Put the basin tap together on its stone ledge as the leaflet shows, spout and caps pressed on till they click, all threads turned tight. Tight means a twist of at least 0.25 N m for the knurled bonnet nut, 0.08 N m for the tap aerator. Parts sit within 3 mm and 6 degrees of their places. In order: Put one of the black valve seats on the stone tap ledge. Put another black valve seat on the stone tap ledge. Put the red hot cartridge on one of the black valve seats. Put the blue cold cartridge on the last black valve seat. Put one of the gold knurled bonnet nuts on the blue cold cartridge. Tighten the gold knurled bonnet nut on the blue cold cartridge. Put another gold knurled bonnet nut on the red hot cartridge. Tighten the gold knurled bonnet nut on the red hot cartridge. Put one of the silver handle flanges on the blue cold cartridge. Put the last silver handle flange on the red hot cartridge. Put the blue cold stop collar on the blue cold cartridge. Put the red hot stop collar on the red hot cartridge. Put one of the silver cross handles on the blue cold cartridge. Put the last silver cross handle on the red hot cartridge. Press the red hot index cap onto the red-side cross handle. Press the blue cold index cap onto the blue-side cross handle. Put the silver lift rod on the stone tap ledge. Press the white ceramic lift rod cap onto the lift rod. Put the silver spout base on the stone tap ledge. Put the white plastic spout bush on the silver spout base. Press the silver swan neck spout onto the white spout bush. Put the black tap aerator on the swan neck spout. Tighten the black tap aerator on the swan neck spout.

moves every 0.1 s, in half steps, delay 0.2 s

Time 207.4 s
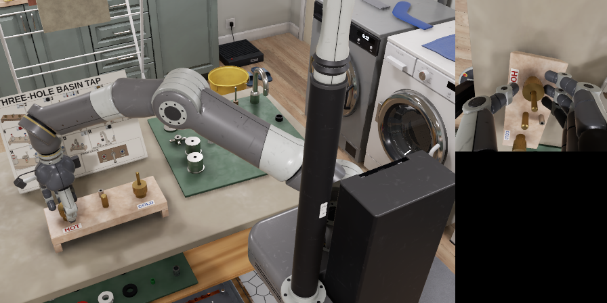C538 R385742494500600500429500571048t500463676i530534678m500535678r470534678e475640468

R502500504500398500500
R502500504500400500500
R500500504500400500500
R500500504499400498500
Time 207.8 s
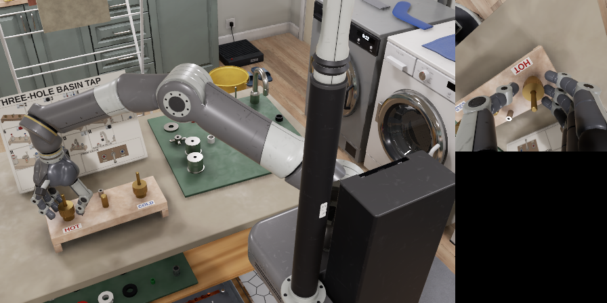C538 R386742494500600500400500499048t500463676i530534678m500535678r470534678e476639473

R497500504499398498500
R497500504500398500500t500501500i500499500r500499500
R499500503500410500500t500509500i500491500r500491500
R498498501500426500500t500504500i500498500m500498500r500498500
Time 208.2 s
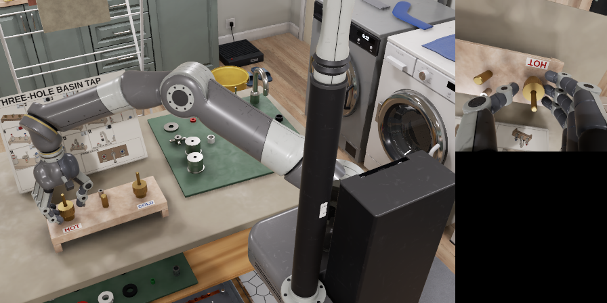C538 R385742495500600500430500429048t500463676i530534678m500535678r470534678e477641478

R498500501500452500500t500513496i500495498m500492498r500494498
R498500501500480500500t500521492i500491497m500486497r500491497
Rt500527489i500487496m500483495r500487496
Rt500522491m500483495
